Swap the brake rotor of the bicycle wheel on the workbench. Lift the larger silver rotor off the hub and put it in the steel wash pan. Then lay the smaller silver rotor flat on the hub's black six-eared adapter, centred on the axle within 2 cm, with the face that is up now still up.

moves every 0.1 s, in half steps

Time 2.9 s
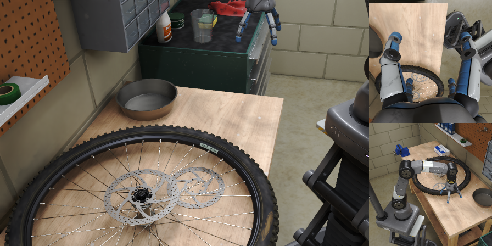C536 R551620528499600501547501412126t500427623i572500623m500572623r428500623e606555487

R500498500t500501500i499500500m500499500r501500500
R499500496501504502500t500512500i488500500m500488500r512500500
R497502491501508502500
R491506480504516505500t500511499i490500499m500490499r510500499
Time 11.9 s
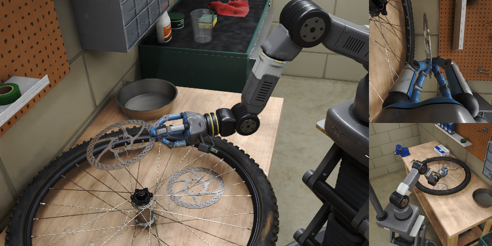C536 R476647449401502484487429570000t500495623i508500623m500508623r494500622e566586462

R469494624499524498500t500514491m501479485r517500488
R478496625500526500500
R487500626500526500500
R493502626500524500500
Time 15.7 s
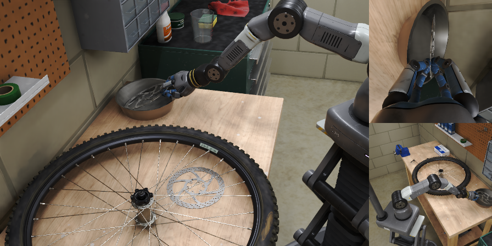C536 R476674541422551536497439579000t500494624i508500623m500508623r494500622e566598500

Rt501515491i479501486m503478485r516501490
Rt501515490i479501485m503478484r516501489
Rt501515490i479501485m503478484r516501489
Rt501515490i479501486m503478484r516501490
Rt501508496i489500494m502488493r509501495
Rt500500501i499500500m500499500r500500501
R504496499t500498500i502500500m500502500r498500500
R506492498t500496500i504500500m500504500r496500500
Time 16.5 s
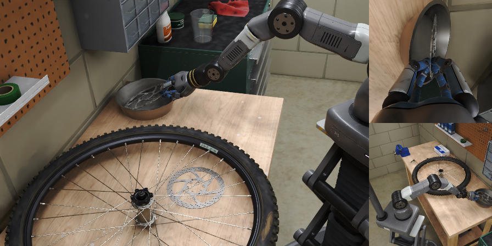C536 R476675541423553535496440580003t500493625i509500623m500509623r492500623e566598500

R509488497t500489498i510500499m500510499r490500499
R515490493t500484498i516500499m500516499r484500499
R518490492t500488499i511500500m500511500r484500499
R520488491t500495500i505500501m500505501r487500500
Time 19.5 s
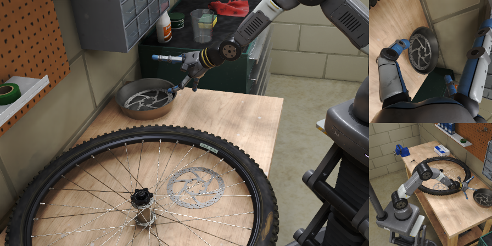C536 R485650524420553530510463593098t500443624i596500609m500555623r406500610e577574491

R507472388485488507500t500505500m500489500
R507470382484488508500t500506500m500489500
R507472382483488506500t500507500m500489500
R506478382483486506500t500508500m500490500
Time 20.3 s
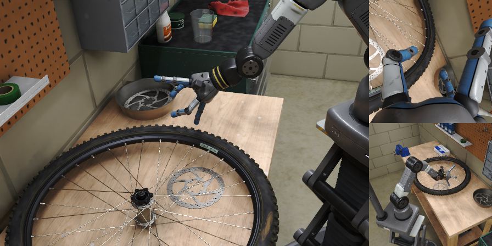C536 R488644472413550501493487599064t500460624i596500609m500538623r405500610e583565473

R506506382482484502500t500507498i499500501m500487497r501500500
R505508393484484501500t500502500i500500499m500500499r498500498
R505506412485486501500m500504500
R505504437490490501500i501500499
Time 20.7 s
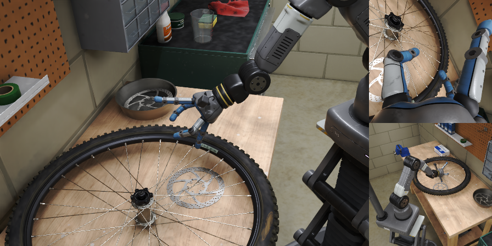C536 R489646451414549486483498599059t500463623i594500611m500535622r406500611e582566466

R503500463494494500500i503500497
R503498482i503500497m500501501r497500497
Ri503500497r497500497
Ri502500498
R501498504i502500498
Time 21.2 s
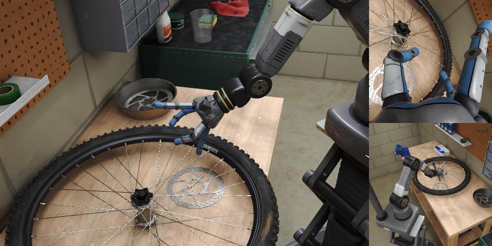C536 R490647447414549484482500598061t500463623i593500611m500537623r406500610e582566464

hold
Ri502500498
Ri502500498
Ri502500498
R501498504i502500498
Ri504500496
R501498504
hold
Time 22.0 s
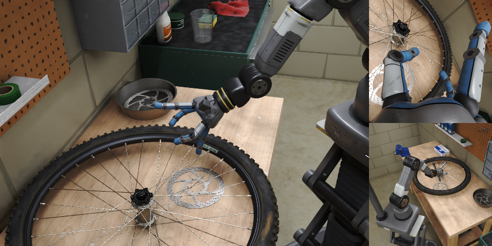C536 R490647447414549484482500598061t500462623i592500612m500537623r406500610e582567465

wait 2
R501506502
R501516502501500502500
R499532504
R497546505499502503500
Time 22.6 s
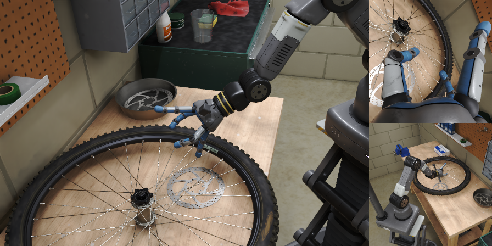C536 R489649447414548484482500598061t500462623i592500612m500537623r406500610e579569464

R495552504
R492552501
R490550501
R489544499
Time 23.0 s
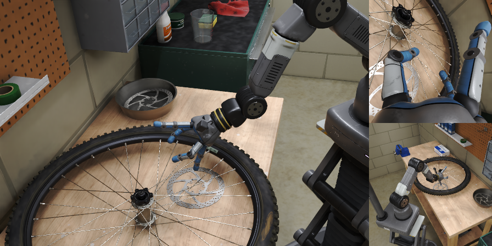C536 R487662448413548485482500598061t500462623i592500612m500537623r406500610e572577463

R491538499
R494532496501498502500
R500522494
R504514492500498500500
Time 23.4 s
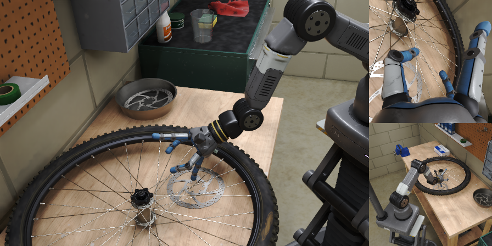C536 R485670446413547484482500598061t500462623i592500612m500537623r406500610e568583462

R505510496
R504510499
R502508499
R502506499
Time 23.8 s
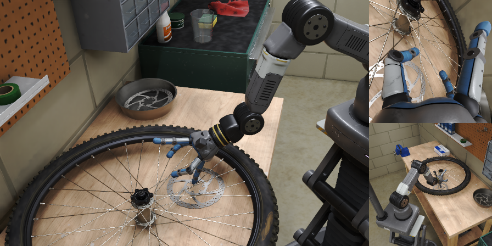C536 R486672445413547484481500598061t500462623i592500612m500537623r406500610e567585461

R503504501
R503502501
R501500502
hold
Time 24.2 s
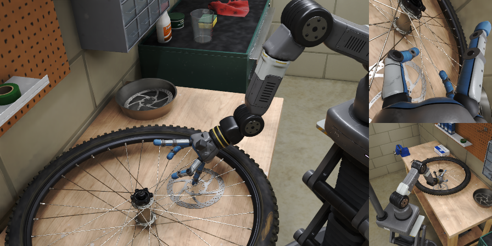C536 R486673445413547484481500598061t500462623i592500612m500537623r406500610e566586461

hold
hold
R503500501
R503502501
Rr498500499
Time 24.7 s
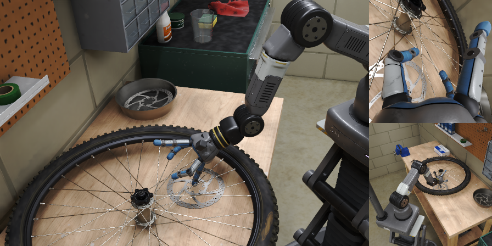C536 R486673445413547484481500598061t500462623i592500612m500537623r406500611e566586461

R501502502r498500498
hold
R501502502
Rr496500496
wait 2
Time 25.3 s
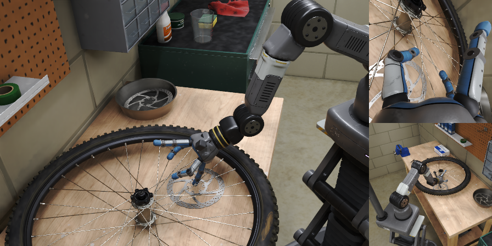C536 R486673445414548484481500598061t500462623i592500612m500537623r406500610e566586461

Rr497500498
R503500503
R504500505r497500497
R505500509500500500500r495500495
R508500512499502498500r493500493
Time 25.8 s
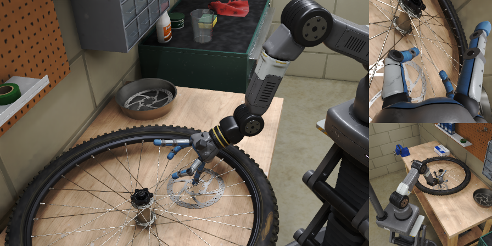C536 R486673446414548484481500598061t500462623i592500612m500537623r406500611e566585462

R509500514499502498500r491500491
R509500516501502497500r494500494
R512502517501502496500
R514502518501504496500r497500496
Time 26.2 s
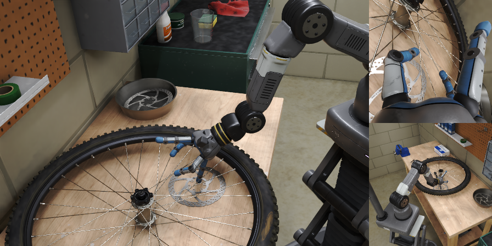C536 R488674449415550485483500599061t500462623i592500612m500537623r404500609e567584463

R514502518501504496500r497500497
R513500519501502496500r497500497
R513500521501502496500r498500497
R513500521501504496500
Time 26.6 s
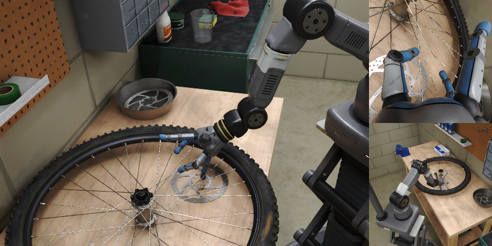C536 R491674453416553487485501599061t500462623i592500612m500537623r405500610e568582465

R514500517r497500496
R513500515501502497500r497500496
R511498515501502497500r496500495
R509498514501502497500r496500495
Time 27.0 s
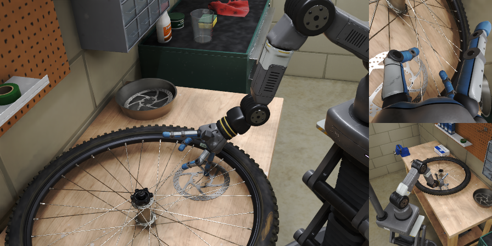C536 R493675456417555489488500599061t500462623i592500612m500537623r407500611e568581466

R508500510r495500494
R506498506r495500494
R504498505r494500493
R503498503500502500500r494500493
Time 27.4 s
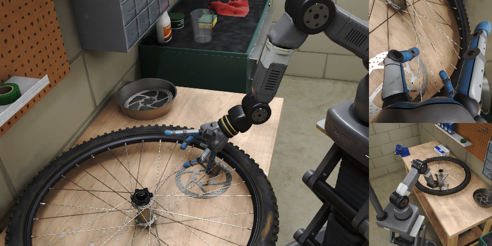C536 R494675457417556490488500599061t500462623i592500612m500537623r406500610e569581467

Rr495500493
Rr495500493
Rr495500492
Rr494500491
R500494500r493500491
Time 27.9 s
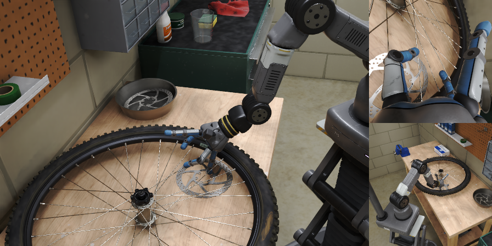C536 R494675457417556491489500599061t500462623i592500612m500537623r404500609e569580466

R500488500500498500500r493500490
R494482494501498502500r494500491
R487480485499496504500r499500499
R476484472499494509500r503500502
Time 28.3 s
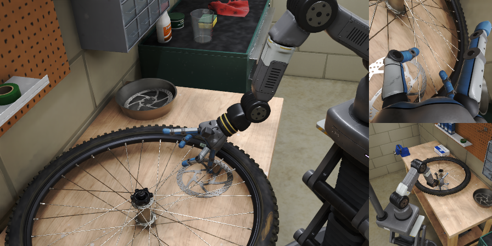C536 R493672456417555489487500599061t500463623i592500612m500537623r400500605e569579466

R466488461498492513500r503500503
R464490453499492515500
R464490455497492516500
R465492457497492516500i502500498
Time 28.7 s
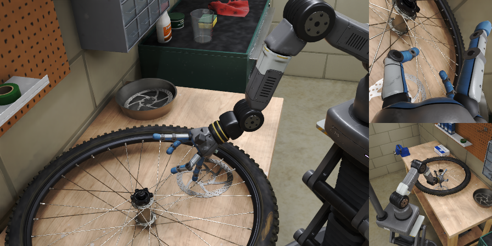C536 R485670446413546484482500598061t500463623i592500612m500537623r405500609e567584462

R468494460497492516500
R474498466496494514500i504500496
R479502475497496511500
R487508485
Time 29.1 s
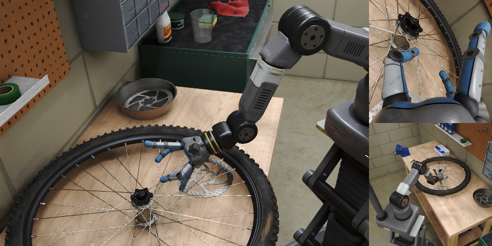C536 R479669439410537479478500597061t500463623i592500613m500537623r405500609e564590458

R496512495
R506510504
R511504509
R516502516499502498500r499500499
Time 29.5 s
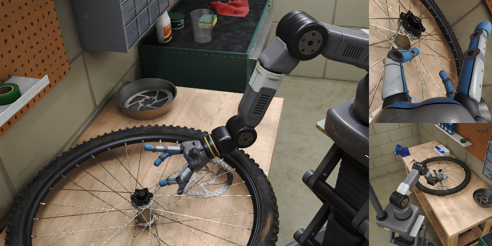C536 R478672438409536479477500597061t500463623i592500612m500537623r406500610e564592458

R520502521
R524502528502504493500
R525502532503506489500
R528502535503506489500
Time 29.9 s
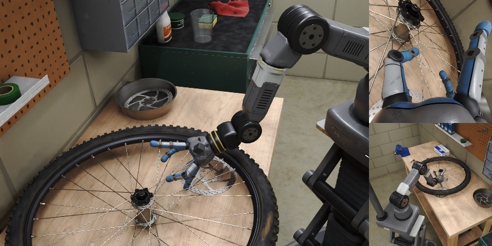C536 R483673443410541482480500598061t500463623i592500612m500537623r408500612e565589460

R528502535503504489500r495500495
R528502535502506487500
R528504535502506487500r494500494
R528504533502506487500
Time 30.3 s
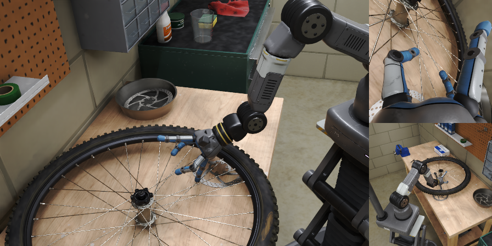C536 R488674450413548486484500599061t500463623i592500612m500537623r408500612e567584463

R525502532503506489500r493500493
R525502530501506489500r493500493
R521502527501504491500r493500493
R515502520502504493500i502500498r493500492
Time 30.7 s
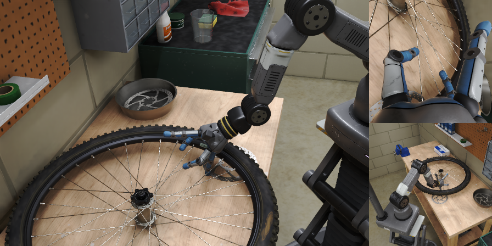C536 R494675457417556490488500599061t500463623i592500612m500537623r406500611e568581466

R511500513r493500492
Rr492500492
Ri502500498r492500491
Rr493500491
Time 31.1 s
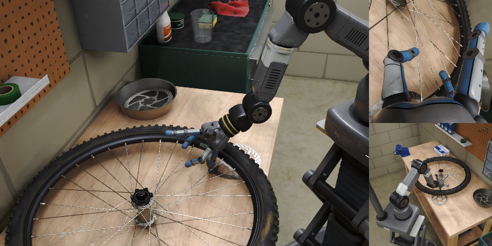C536 R495675458418557491489500599061t500463623i591500613m500537623r405500609e569580467

Rr493500491
Rt500497500m500503500r493500491
R500496500t500485500i504500497m500515500r492500490
R499492496t500478500m500522500r491500488
R496480493499498503500r492500489
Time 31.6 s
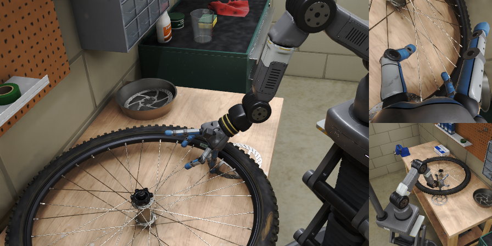C536 R495675458418557491489500599085t500450624i592500613m500548624r400500605e569580466

R494470489499496504500i503500497r493500490
R499458492499498504500i503500497m500505499r501500501
R506446494i503500497r504500504
R510438499500500500500r505500505
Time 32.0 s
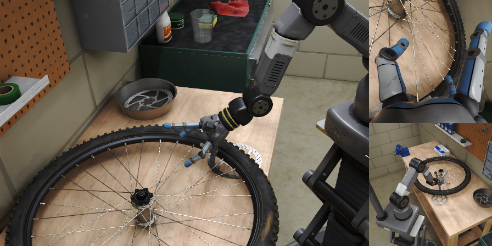C536 R495666456417555490488500599105t500440623i593500612m500559623r400500605e573574466

R513434502i503500497
R517434507507494496500i503500497
R522442510516488492500
R530456515534478487500r497500497
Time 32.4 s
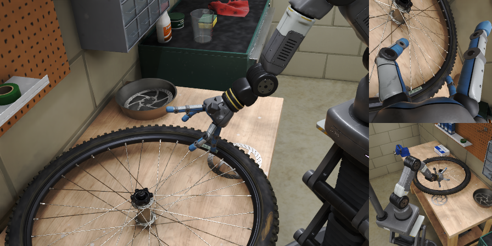C536 R498653457419558490483495598106t500440623i592500612m500560623r406500610e584565468

R539474523549466482500
R544486525541470476500
R547492529524484469500
R548494531514496466500
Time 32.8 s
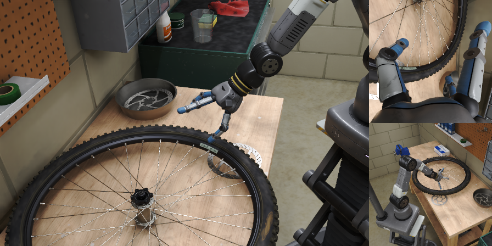C536 R507650462432573493462473589106t500440623i592500612m500560623r405500610e592559470

R548494531510496467500
R549496528521476468500
R549500528534450468500
R549510532541434470500
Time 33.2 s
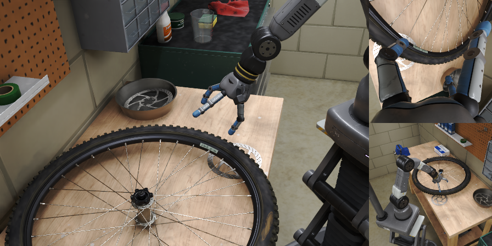C536 R518650468452588497441470575106t500440623i592500612m500560623r405500610e598556472

R550524532539426470500
R550536532532422470500
R552546531530418469500
R553550533524418469500
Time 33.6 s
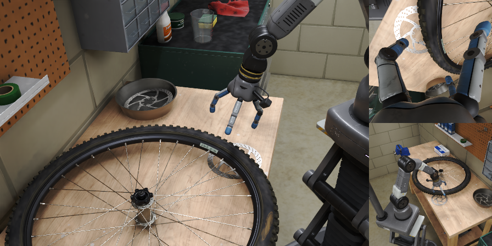C536 R529658475473596500406473521106t500440623i592500612m500560623r405500610e595557473

R553550533518418471500
R552550531512420471500
R549546528508424472500
R539536523504440480500
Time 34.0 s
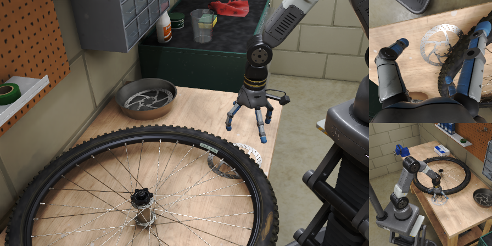C536 R540669481493600500407494463106t500440623i592500612m500560623r405500610e589561477

R526522517500460487500
R513510508499480492500
R505502503
hold
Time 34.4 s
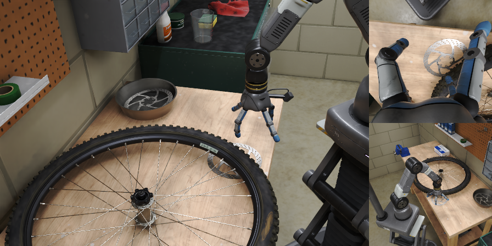C536 R544673484500600500416500446106t500440623i592500612m500560623r405500610e587563478

hold
hold
hold
R504506505500496500500t500495500m500505500
R505514509500490500500
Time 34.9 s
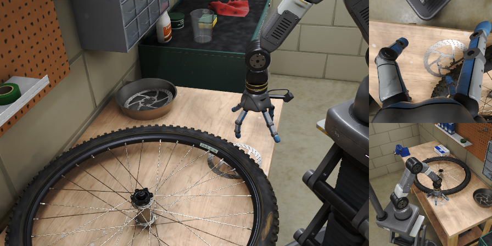C536 R544674484500600500417500444111t500438624i592500612m500562623r405500610e586563478

R506526513500484500500
R505536515500482500500
R504542511500486500500
R502540506501492502500
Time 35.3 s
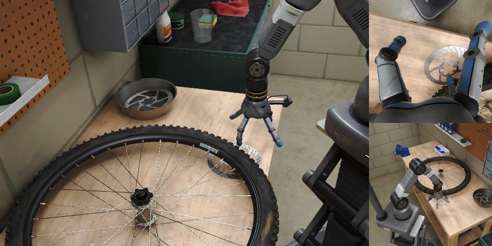C536 R545681486501600500423501436116t500435623i592500612m500564623r405500610e582567480

R500538500
R499534498
R499528498
R500520500
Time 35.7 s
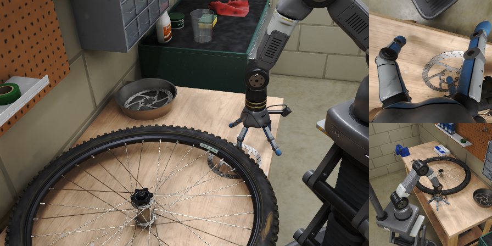C536 R545688486500600500424500435116t500435623i592500612m500564623r405500610e577571481

R501514502
R501508502
R500508500
R502508499
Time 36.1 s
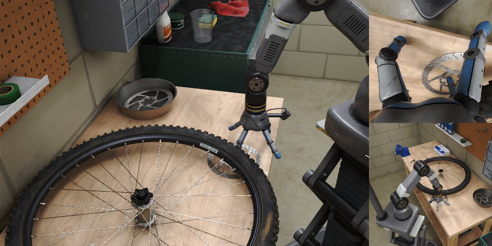C536 R544692486500600500424500435116t500435623i592500612m500564623r405500610e575573481

R503506501
hold
R501500502
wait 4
R502498499
Rm500501500
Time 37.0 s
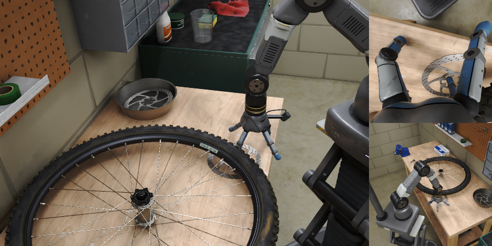C536 R545692486500600500424500435116t500435623i592500612m500564623r405500610e574574481

hold
R500500500
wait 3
R503502501
hold
Rm500499501
hold
hold
R500504500m500499500
R500506500
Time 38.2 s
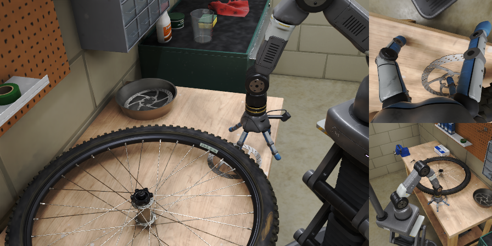C536 R544692486499600500424499435117t500435623i592500612m500565623r405500610e574574481

Rm500499500
R503506501499500498500m500499500
Rt500501500
hold
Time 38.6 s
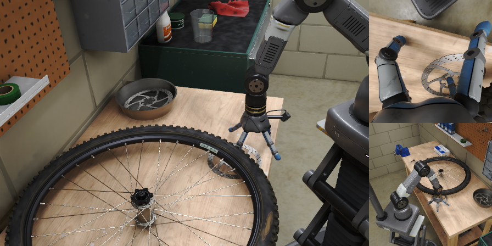C536 R544693486500600500424500435117t500435623i592500612m500565623r405500610e574574481

Rm500498501
Rt500501500
Rt500506500m500492501r499500499
R500504500t500505500m500493500
Rm500493501
R503504501t500505501m500493501r498500498
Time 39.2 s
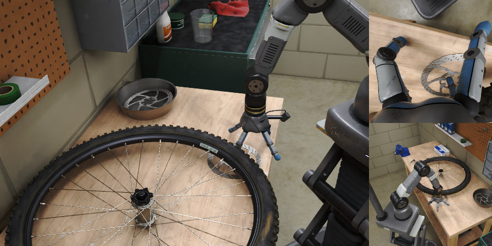C536 R544693486500600500424500435113t500437622i592500612m500564622r406500611e574574481

Rm500492501
R503504501
Rt500499500m500492501
Rm500492501
Rm500492501
Rm500492501
Rm500492501
Rm500491502
Rt500500501
Rt500506502m500490502
Rt500513502i502500499m500480501r500500499
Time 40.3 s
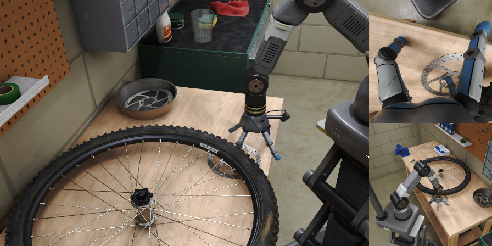C536 R544692486499600500424499435109t500437623i592500612m500559622r406500611e574574481

Rt500520501i499500501m500470499r503500502
Rt500521501i496500503m500470499r505500504
Rt500518500i494500504m500475498r504500503
R500506500i494500504m500487498r503500502
